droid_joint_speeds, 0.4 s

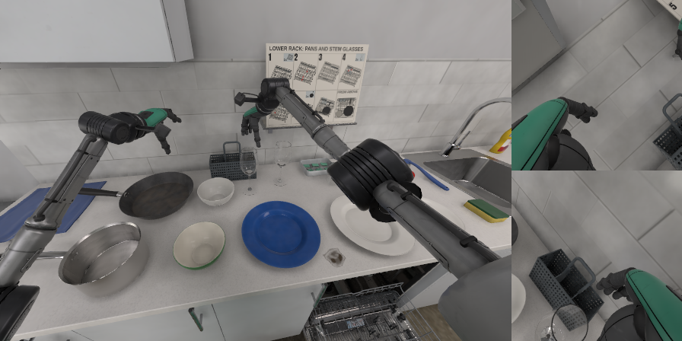R joints 84 6 -43 38 48 -70 -1, 711 -78 1170, 3 3 -100, 93 38 4, 96, tips 15 -9 124, 21 103 125, 4 104 126, -12 104 122, -28 102 103. L joints 49 31 -24 96 29 -56 15, 667 190 1215, 58 -10 -81, -78 20 -59, 96, tips 16 13 123, 24 -106 124, 6 -106 126, -10 -40 66, -21 -39 60. Torso joints 364. Base. Head -8 33. Camera 101 -12 1440, 82 -11 -57, -13 -99 0

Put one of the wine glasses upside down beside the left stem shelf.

[0.16, -0.21, 0.01, -0.46, 0.03, 0.09, -0.15, 0.00, 0.000, 0.000, 0.000, 0.000, 0.000, 0.000, 0.000, 0.000, 0.000, 0.000, 0.000, 0.000, 0.000, 0.000, 0.000, 0.00, 0.00, 0.00, 0.00, 0.00, 0.00, 0.00, 0.00, 0.000, 0.000, 0.000, 0.000, 0.000, 0.000, 0.000, 0.000, 0.000, 0.000, 0.000, 0.000, 0.000, 0.000, 0.000, 0.000, 0.000, 0.000, 0.000, 0.00, 0.00]
